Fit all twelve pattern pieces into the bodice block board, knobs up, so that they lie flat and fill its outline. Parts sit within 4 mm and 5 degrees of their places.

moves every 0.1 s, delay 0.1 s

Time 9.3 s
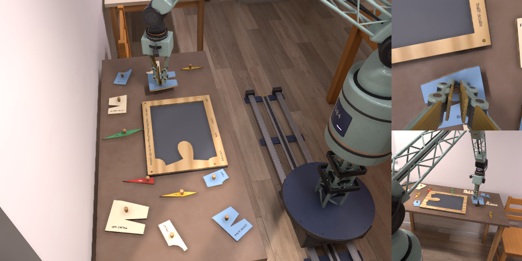C547 R464760572499600500402499517012e542590551

R515495481500522499500
R519499476500528500500
R522500472500533500500
R524498470499536499500
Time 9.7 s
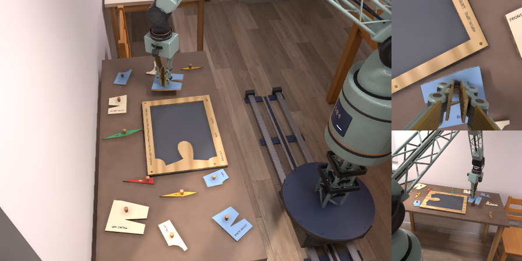C547 R470757564499600501412499548012e545583546

R524499470499536499500
R523500471499536498500
R524500470499536498500
R523500470499536498500
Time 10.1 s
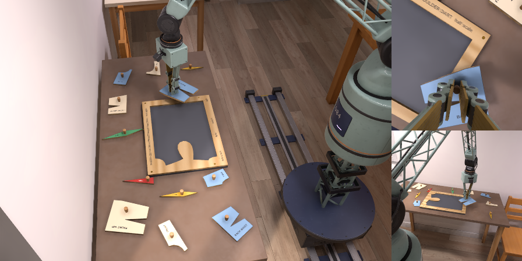C547 R480757551499600501451499587012e548576538

R523500471499535499500
R520501475499530499500
R516502480499523499500
R511505487499516498500
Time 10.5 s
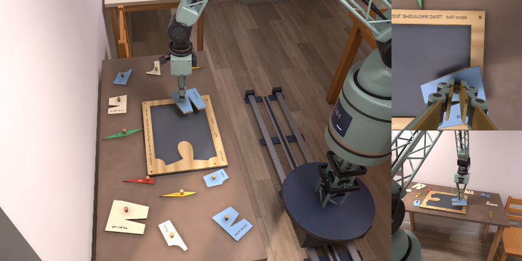C547 R490757539499600501501499600012e550571531

R506511493499509499500
R502515498499504499500
R500515500
R500511500
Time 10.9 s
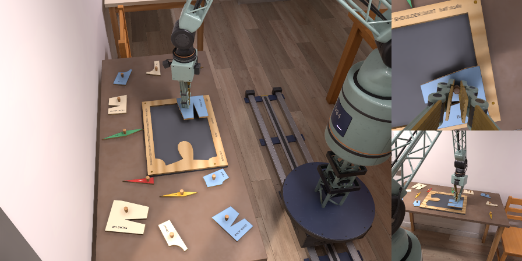C547 R493762535501600500518500598012e549573529

R500507500
R500502500500500501500
hold
hold
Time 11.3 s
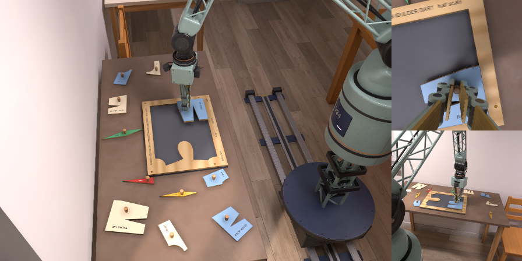C547 R493765535500600500518500598012e547576529

hold
R500501500
R500503500
R500505500
R500505500
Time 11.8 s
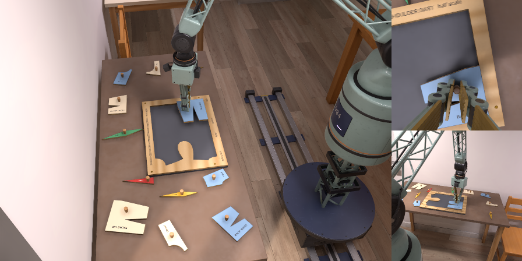C547 R493766535500600500518500598012e547576529

R500504500
R501504501
R501504501
hold
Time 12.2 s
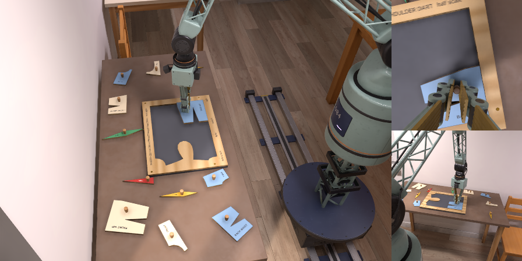C547 R493768535500600500518500598012e546578529

R500501500
hold
hold
hold
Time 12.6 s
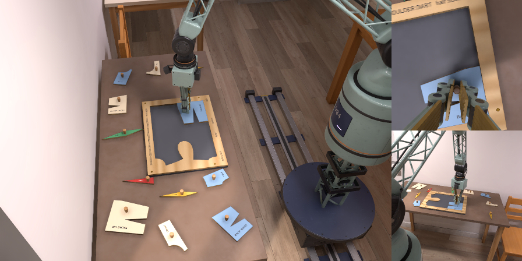C547 R493769535500600500518500598012e545578530

R501500500500500500510
R500500500500500500509
hold
hold
R500499500
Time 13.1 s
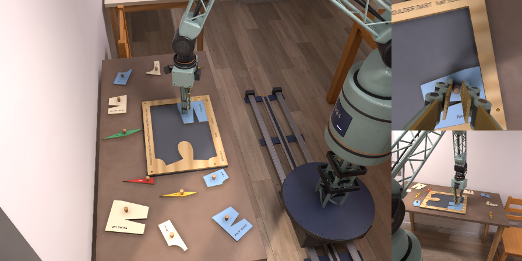C547 R493769535500600500518500598021e545578530

R500493500
R501487500
R501481500
R499479499
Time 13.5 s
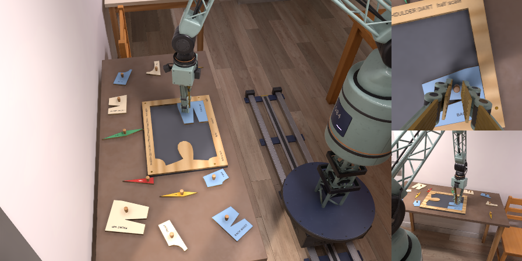C547 R493766535500600500518500598021e547576529

R497484493500498500500
R494493486500495499500
R490499475500491499500
R486500465500488500500
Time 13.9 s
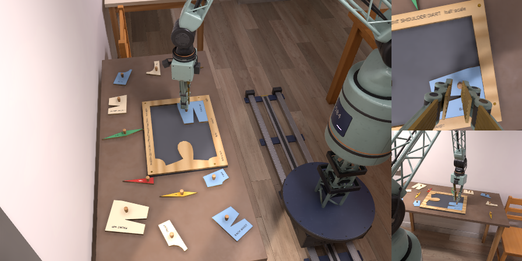C547 R492759532500600500514500599021e550572527

R483500457500486500500
R481500452500484500500
R480500450500483500500
R480500450499483501500
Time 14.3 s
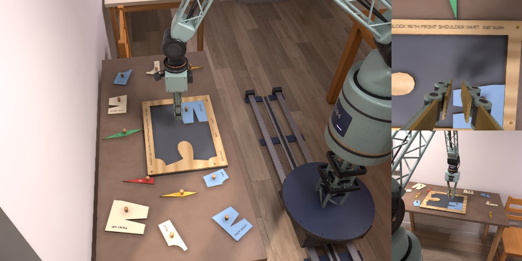C547 R485759515501600501493499600021e547574514

R480501450499483501500
R480500450499483501500
R480500449499483501500
R480501450498483501500
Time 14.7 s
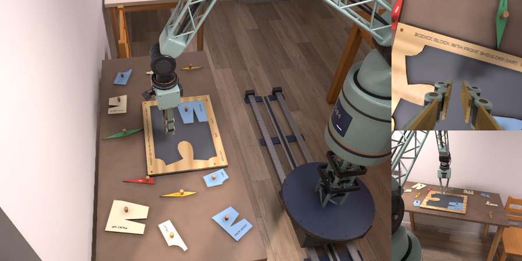C547 R476759492501600501467499594021e545579499

R480500450498483501500
R480501450499483501500
R480500450499483501500
R480500451498483501500
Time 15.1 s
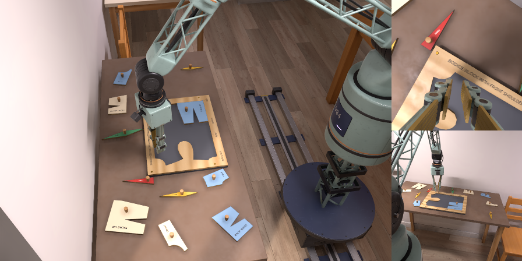C547 R468759470501600501444499583021e543586485

R480501451498483501500
R480501450498483501500
R480501450499483501500
R479500451499483502500
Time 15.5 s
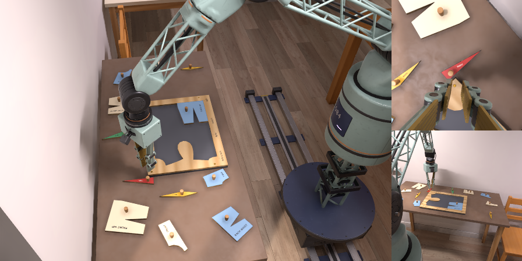C547 R459759448501600501424500565021e541595473

R480500450498483502500
R480501451498483501500
R481501454499484501500
R484503460499487501500
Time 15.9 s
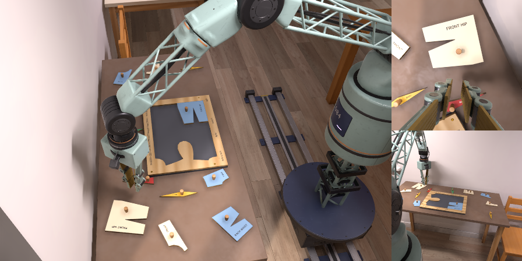C547 R451759429501600501411501546021e539607460

R488505470498490502500
R491509480498493502500
R495511490
R498511497
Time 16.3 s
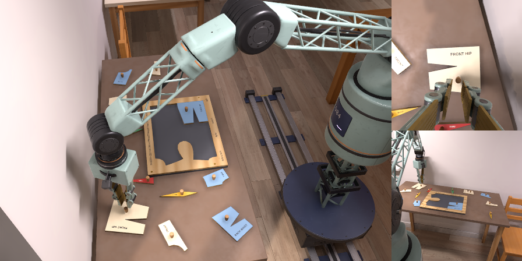C547 R445761412501600501404501527021e538618452

R499508501499500501500
R500504501
R500501500499500501500
hold
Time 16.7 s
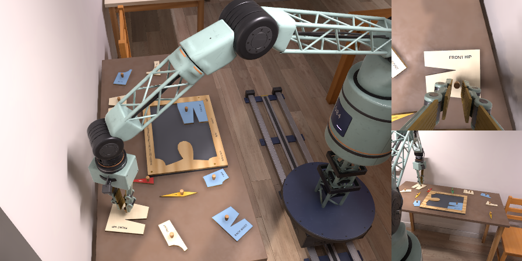C547 R444764411501600501403501526021e537620452

hold
hold
R500505500500500500515
R500510500
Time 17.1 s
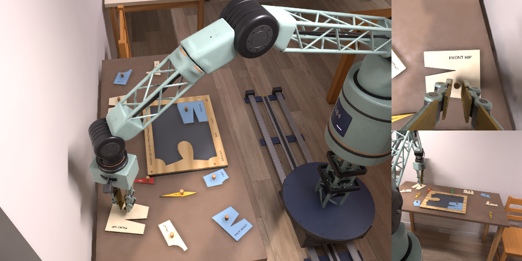C547 R444764411500600500403500526021e537619452

R499514500
R499514500
R500510500
R500506500
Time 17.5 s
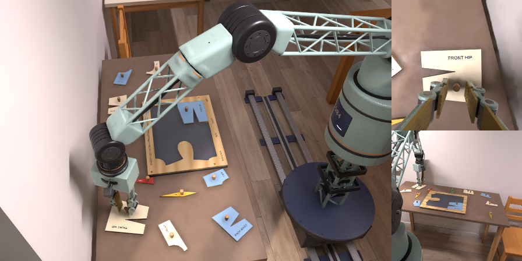C547 R444769411500600500403500526036e536623452

R500502500
hold
hold
R500501500500500500490
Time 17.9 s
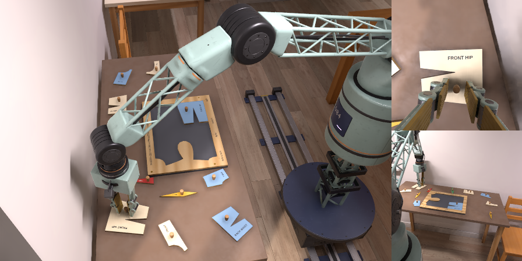C547 R444771411500600500403500526036e536624452

R500501500500500500490
R500501500500500500490
hold
R500500500500500500481
hold
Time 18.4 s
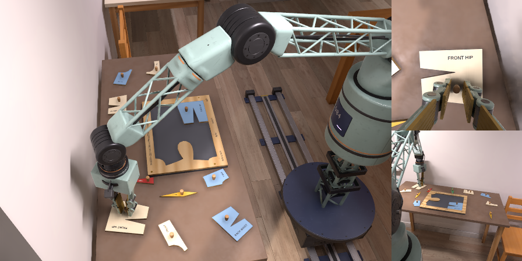C547 R444771411500600500403500526026e536624452

hold
hold
hold
hold
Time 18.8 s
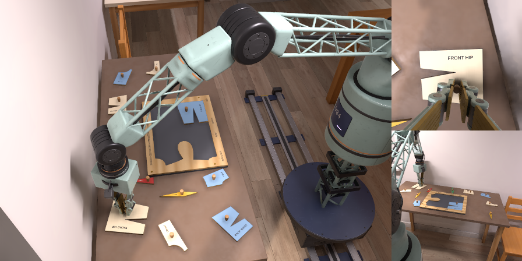C547 R444771411500600500403500526012e536624452

R500499500
R500493500
R500485500
R500476500
R500472501
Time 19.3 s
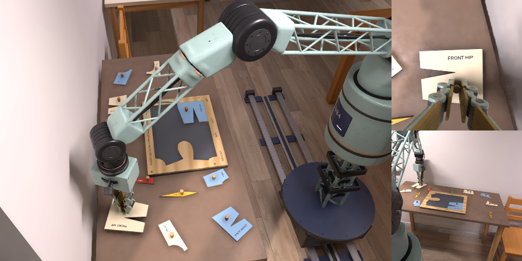C547 R444767411500600500403500526012e536622452

R502475507500502499500
R504484515500505499500
R506493526500508499500
R509497535500511499500
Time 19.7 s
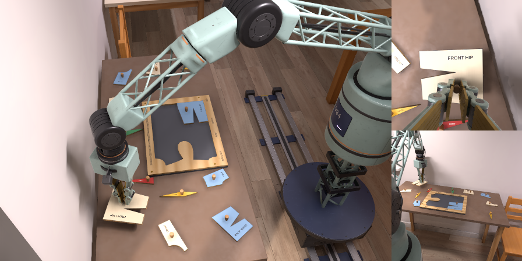C547 R445758416499600500405500531012e538613455

R511499544500513499500
R513499550500515499500
R513499552501516499500
R514499552501516499500
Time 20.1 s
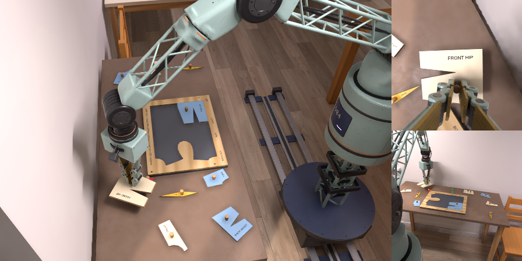C547 R449758433499600499412500548012e539602465

R513499552501516498500
R513499552501516498500
R513500552501516498500
R513500552502516499500
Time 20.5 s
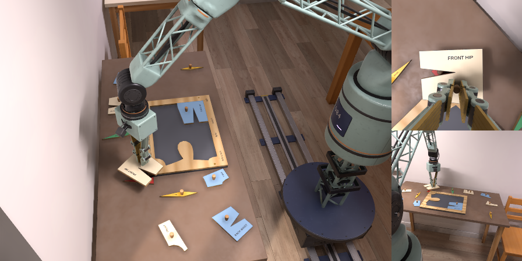C547 R455758456499600499427500568012e540593479

R513499552502516499500
R513500552501516499500
R513499552501516499500
R513499552501516499500
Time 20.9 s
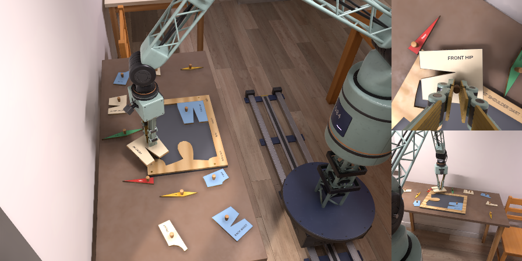C547 R461758479499600499446500584012e541586492

R513500552501516499500
R513500552501516499500
R513499552501516499500
R513500551501516499500
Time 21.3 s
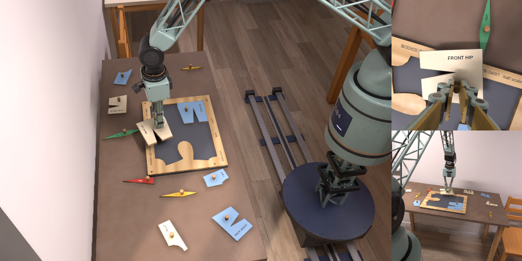C547 R467758505499600499472501596012e542582507

R513500549501515499500
R512500546502514499500
R510501537502512499500
R506504527501509499500
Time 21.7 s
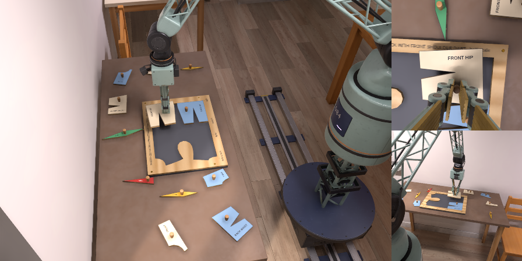C547 R473758526500600499494501600012e544579521

R503509516
R501513507501502500500
R500514502
R500513500
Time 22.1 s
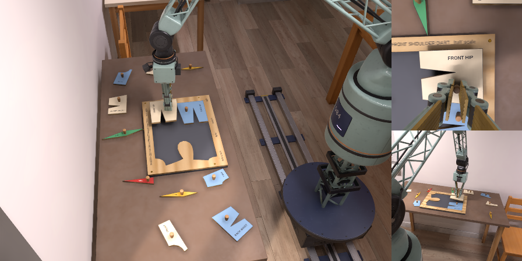C547 R474761532501600499501501600012e543581527

R501509500
R500504500
R500500500
hold
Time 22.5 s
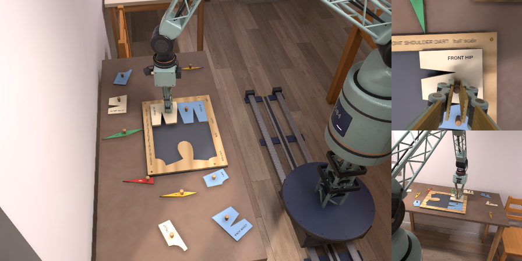C547 R474765532500600500501500600012e541584526

hold
hold
R500501500
R500502500
R500503500
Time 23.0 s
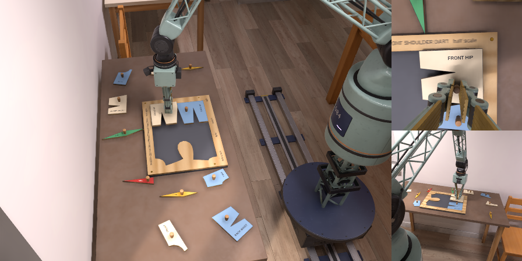C547 R474766532500600500501500600012e541584526

R500504500
R500504501501500501500
R499504501
R500503500
